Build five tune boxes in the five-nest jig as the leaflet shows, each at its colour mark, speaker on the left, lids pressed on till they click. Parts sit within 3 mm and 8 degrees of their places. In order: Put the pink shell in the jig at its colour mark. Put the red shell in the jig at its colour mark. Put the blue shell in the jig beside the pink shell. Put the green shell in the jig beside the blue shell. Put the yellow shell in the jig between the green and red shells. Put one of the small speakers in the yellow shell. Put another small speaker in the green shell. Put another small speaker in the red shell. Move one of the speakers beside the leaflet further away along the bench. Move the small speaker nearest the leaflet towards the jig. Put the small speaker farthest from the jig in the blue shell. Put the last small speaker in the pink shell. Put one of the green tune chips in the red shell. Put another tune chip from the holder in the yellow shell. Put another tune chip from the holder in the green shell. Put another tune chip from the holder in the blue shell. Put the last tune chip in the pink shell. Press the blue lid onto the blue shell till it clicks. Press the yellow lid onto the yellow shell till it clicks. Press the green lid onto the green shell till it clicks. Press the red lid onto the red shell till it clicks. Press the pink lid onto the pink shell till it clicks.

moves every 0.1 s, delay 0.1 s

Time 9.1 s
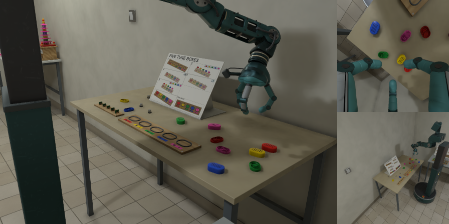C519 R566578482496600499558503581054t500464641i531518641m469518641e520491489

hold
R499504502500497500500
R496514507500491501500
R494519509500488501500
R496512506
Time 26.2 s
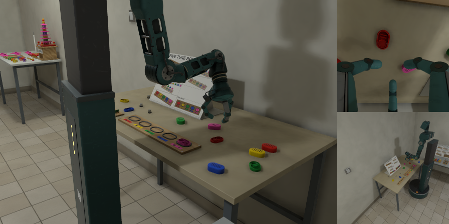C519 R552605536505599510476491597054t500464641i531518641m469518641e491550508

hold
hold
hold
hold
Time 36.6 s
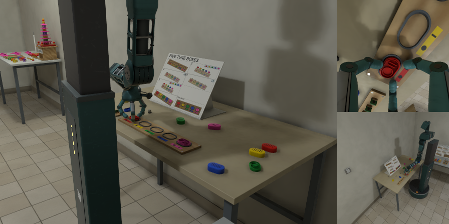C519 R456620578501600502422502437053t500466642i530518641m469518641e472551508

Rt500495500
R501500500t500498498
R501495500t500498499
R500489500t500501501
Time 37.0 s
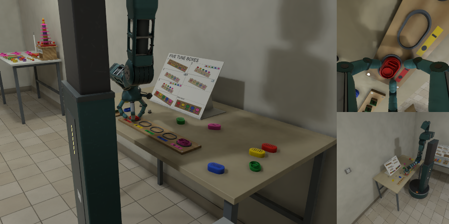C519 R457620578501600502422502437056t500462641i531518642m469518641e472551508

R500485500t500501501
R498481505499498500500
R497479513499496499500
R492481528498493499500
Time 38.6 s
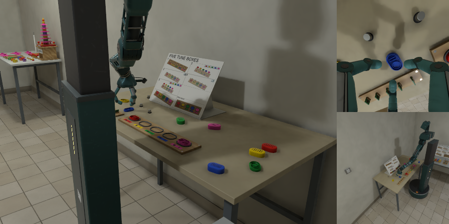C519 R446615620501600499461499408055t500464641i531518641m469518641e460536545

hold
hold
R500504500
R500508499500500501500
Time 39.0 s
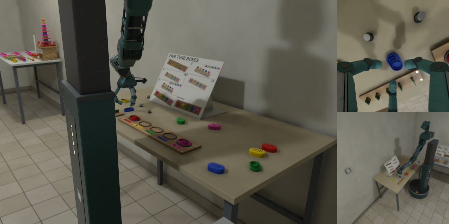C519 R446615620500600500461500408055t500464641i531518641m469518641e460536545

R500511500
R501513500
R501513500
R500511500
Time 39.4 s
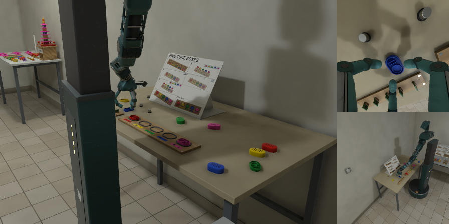C519 R446620620500600499461499408055t500464641i531518641m469518641e460534547

R500508500
R500505499
hold
hold
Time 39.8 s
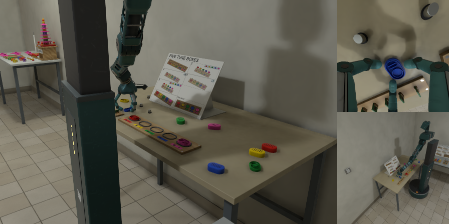C519 R446623620500600500461499408055t500464641i531518641m469518641e459531550

hold
Rt500505495i496498495m504498495
hold
Rt500504496i496498496m504498496
R500500500i497498498m503498498
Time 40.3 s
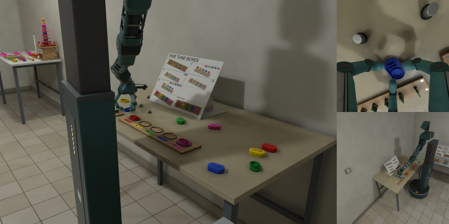C519 R446623619500600500461499408046t500469637i528516637m473516637e459532550

Rt500501500i495497499m505497499
Rm504497500
Rt500502500i496498500m504498500
Rt500499501i499500500m501500500
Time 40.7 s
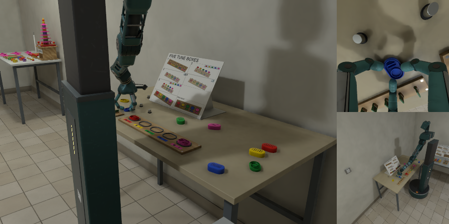C519 R446623619500600500461499408041t500469637i524514637m476514637e458531550

Rt500501500i496498498m504498498
Rt500502499i495497497m504497497
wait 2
R500497500
R500492500
R500487500
R500484500500501500500
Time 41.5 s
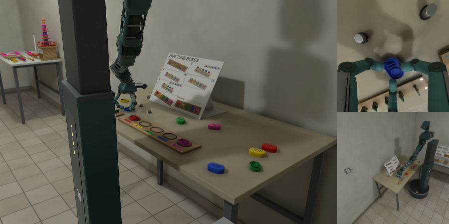C519 R446622619500600500460499408041t500469637i524514636m476514636e459533549

R502483497500504499500
R505481492499508499500
R513478481498514499500
R521476470498519499500
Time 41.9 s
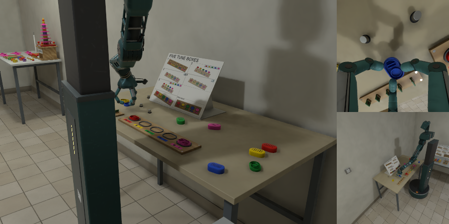C519 R447615618500600499455500411041t500469637i524514636m476514636e461537544

R529484458498523500500
R534494450498525501500
R537501446498526501500
R537503446498525500500
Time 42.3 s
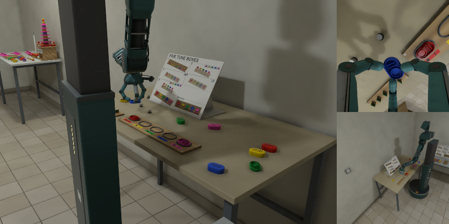C519 R458608602499600497429498429041t500469637i524514636m476514636e467546528

R536503446499525500500
R535501445499525500500
R535501444499525500500
R534501444499525500500
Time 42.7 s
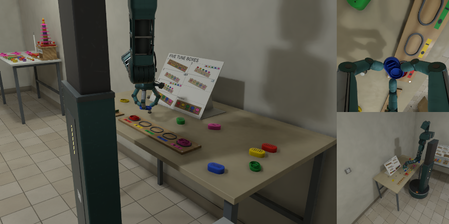C519 R473608578497600497409496460041t500469637i524514636m476514636e475551509

R533500445500524500500
R533499444500524499500
R532499443500525498500
R530499445499525497500
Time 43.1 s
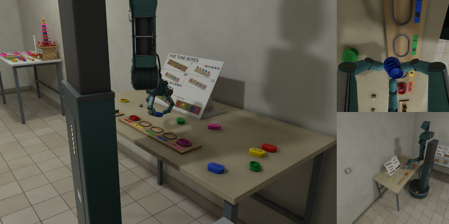C519 R487608554496600499400496495041t500469637i524514636m476514636e478551488

R526505450499523497500
R522513457499521497500
R515518471500515497500i496497498m503498499
R508517485500509498500
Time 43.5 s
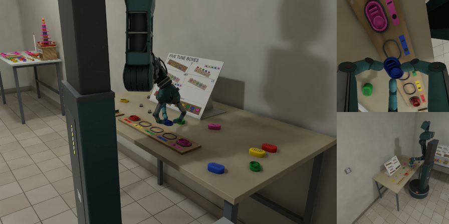C519 R498610533499600500404499529041t500469637i524514636m476514636e474548473

R503511494
hold
hold
hold
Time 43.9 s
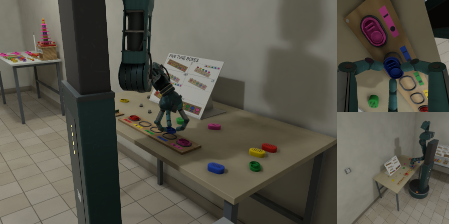C519 R500615529500600500407500537041t500469637i524514636m476514636e473547471

hold
R500502501499498500500
R499505501499497500500
R499507501499497501500
R499507501500497501500
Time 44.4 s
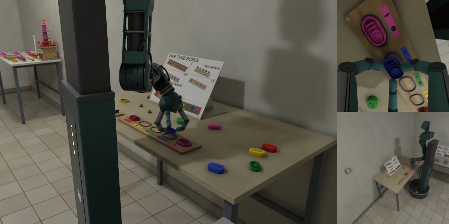C519 R500616529500600499406501534041t500469637i524514636m476514636e473547471

R499507501500498500500
R499507500
R500506500
R500506500
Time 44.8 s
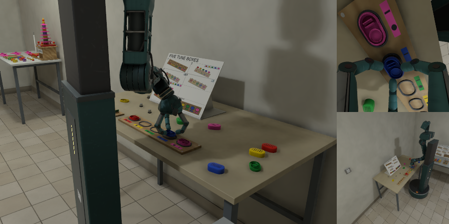C519 R500619529500600499405500532041t500469637i524514636m476514636e473547472

R500505500
R500503500
R500502500
hold
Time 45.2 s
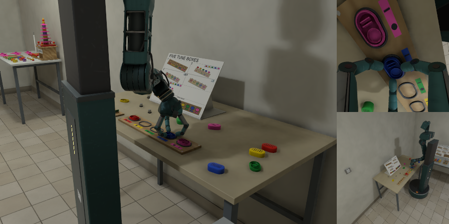C519 R500621529500600499405500532041t500469637i524514636m476514636e473547472

hold
R500501500i497497499m502499500
R500500500t500501500i499499500m501500500
Rt500499501i501500500m499500500
Rt500498502i501501500m499501500
Ri502501500m498501500
Rt500497504i503502500m497502500
Rt500496505i505503503m495503502
Rt500495505
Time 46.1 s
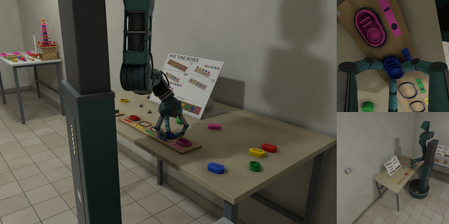C519 R500621529500600499405500532044t500467639i526515637m475515636e473547472

Rt500494504
Rt500496501
Rt500495501
Rt500497499
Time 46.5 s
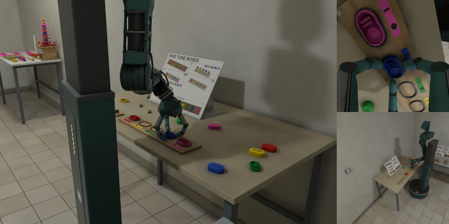C519 R500620529500600499405501532051t500467640i530517639m471517638e474547472

R501500499t500496499
R500496499t500496500
R500491500t500498501i500500501m499500501
R500486501t500502502i501501502m498501503
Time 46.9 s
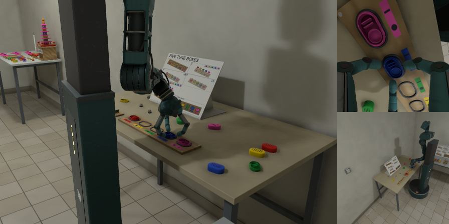C519 R500619529500600499405500532053t500463639i530517639m471517638e473547472

R503482500498502500500t500502501
R509479498496505500500t500501501
R521478495494509500500
R535479489491514500500
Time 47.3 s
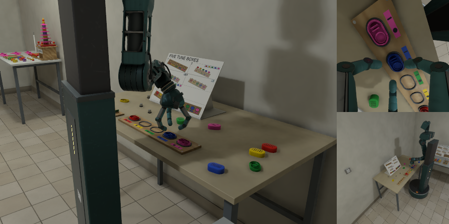C519 R503611528500600495407501536055t500464641i531518641m469518641e472548473

R542484483492516500500
R543492477494516499500
R543498472496515499500
R542500468498514499500
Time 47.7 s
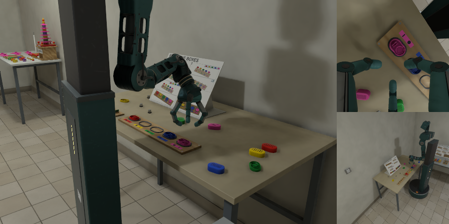C519 R520606520497599486417505556055t500464641i531518641m469518641e468550484

R542501465500514498500
R542501463500513498500
R542500461500513498500
R542500460501513497500
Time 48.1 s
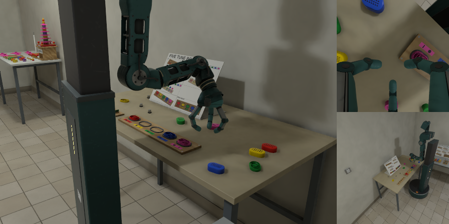C519 R537606505495599488431505572055t500464641i531518641m469518641e469551493

R542500458502513497500
R541499458502513497500
R541499457502513497500
R540501457503512497500
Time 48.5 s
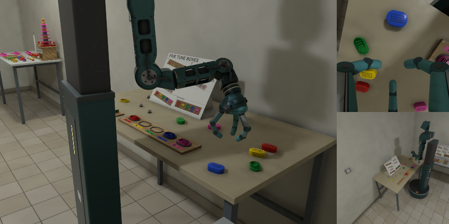C519 R555606488496600492446504584055t500464641i531518641m469518641e480552499

R536507459503511497500
R531515464503510497500
R523519473503507497500
R514519484502504498500
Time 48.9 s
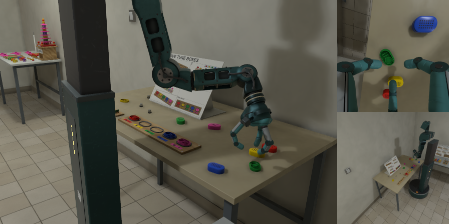C519 R569610471498600498460501592055t500464641i531518641m469518641e496550496

R506514492501503498500
R502506497
R501501500500500499500
R500500501
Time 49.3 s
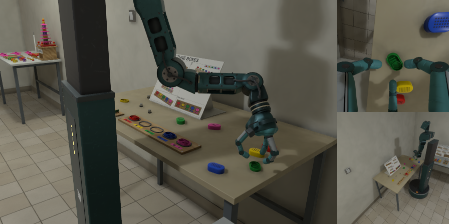C519 R572614468500600500463500593055t500464641i531518641m469518641e501548495

hold
hold
hold
R500504500
R499509501
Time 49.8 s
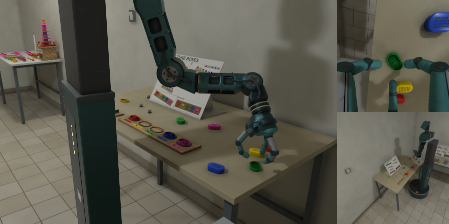C519 R572615468500600500463500593055t500464641i531518641m469518641e501548495

R500512501
R500514501
R500513500
R499512500
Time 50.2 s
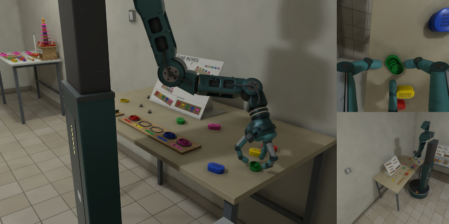C519 R572620468500600500463500593055t500464641i531518641m469518641e501548495

R500508500
R500506500
hold
hold
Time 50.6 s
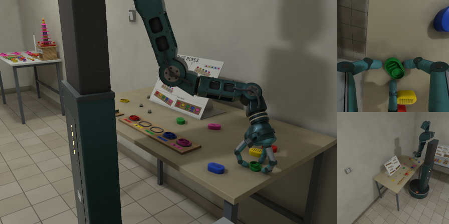C519 R572623468500600500463500593055t500464641i531518641m469518641e502548494

hold
Rt500506495i496497495m505497495
hold
Ri496498496
Rt500501499i496498499m503498499
Ri495497500m504497500
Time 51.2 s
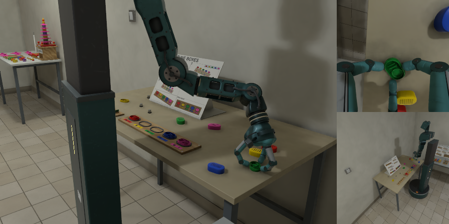C519 R572623468500600500463500593045t500470636i527516637m473515637e502548494

hold
Rt500502500i498499500m502499500
Rt500499500i498499498m502499498
Rt500502500i495497497m505497497
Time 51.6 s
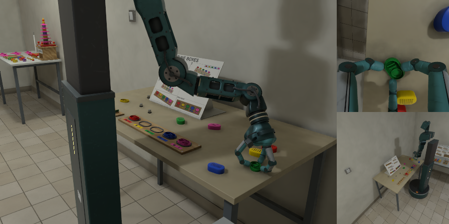C519 R572623468500600500463500593042t500469637i525514637m475514637e502548494

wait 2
Rt500502499
hold
Ri496497498m504497498
hold
R500498500
R500495500
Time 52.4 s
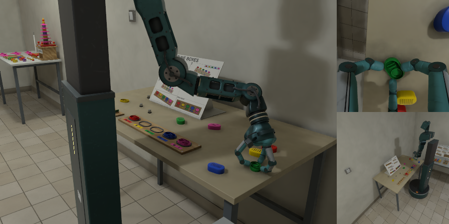C519 R572623468500600500463500593041t500469637i524514636m476514636e502548494

R500490500
R500486500
R500485500501504499500
R500486500503510498500
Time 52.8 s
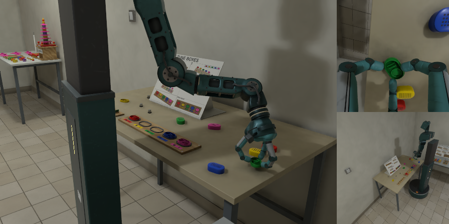C519 R572619468500600500463500593041t500469637i524514636m476514636e501548495

R500486502506517496500
R500483505509525494500
R499483506510530493500
R499486506510531493500
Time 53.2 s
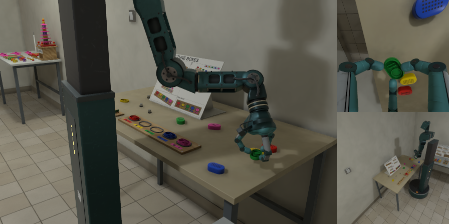C519 R572612470509599509492492599041t500469637i524514636m476514636e500548494

R497490505509532494500
R496494504509532494500
R496497502508531493500i497497498m503497498
R495498501507531493500i497497498m503497498
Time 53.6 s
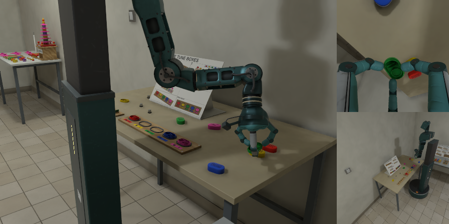C519 R571608472525596514536477591041t500469637i524514636m476514636e499549494

R495498501507532493500i497497498m503497498
R495497501507533494500t500503498i497497499m503497498
R495497501507533494500i497497499m503497498
R496496501507532494500i497497498m503497498
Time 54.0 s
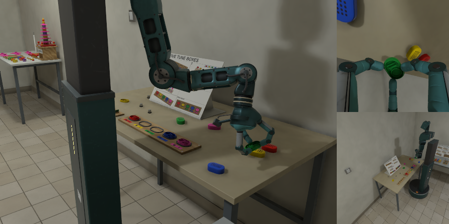C519 R569607472540591508570464561041t500469637i525514637m476514636e495550494

R496496500507532494500i496496498m503497499
R496496500507532494500i496496498m503497499
R497496499507532494500i496496498m503497499
R497495499507532494500i496496498m503497499
